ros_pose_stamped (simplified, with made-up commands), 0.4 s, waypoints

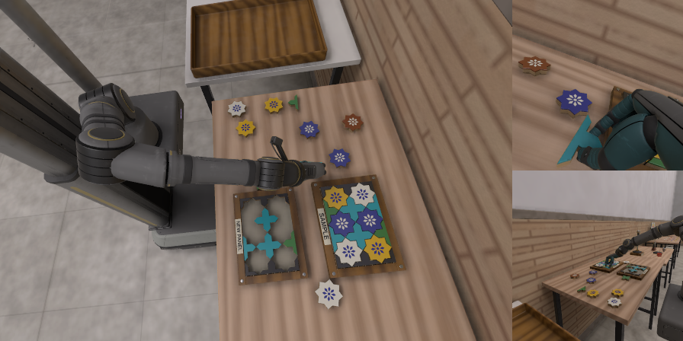R 571 -161 913, 8 43 -90, 98 -19 0, 6, tips 13 26 104, 13 52 105, 6 37 55. Base. Camera 445 -450 1586, -4 41 -91, 99 -9 -8
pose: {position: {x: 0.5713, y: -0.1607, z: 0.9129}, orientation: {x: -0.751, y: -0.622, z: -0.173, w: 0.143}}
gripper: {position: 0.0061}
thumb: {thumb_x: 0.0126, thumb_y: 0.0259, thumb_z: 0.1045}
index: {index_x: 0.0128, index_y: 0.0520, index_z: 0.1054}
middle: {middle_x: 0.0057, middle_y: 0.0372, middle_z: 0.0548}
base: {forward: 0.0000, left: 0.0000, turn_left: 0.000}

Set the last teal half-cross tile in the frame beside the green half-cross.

pose: {position: {x: 0.5481, y: -0.1937, z: 0.9129}, orientation: {x: -0.846, y: -0.483, z: -0.196, w: 0.111}}
gripper: {position: 0.0000}
thumb: {thumb_x: 0.0147, thumb_y: 0.0433, thumb_z: 0.0986}
index: {index_x: 0.0160, index_y: 0.0345, index_z: 0.0990}
middle: {middle_x: 0.0057, middle_y: 0.0371, middle_z: 0.0537}
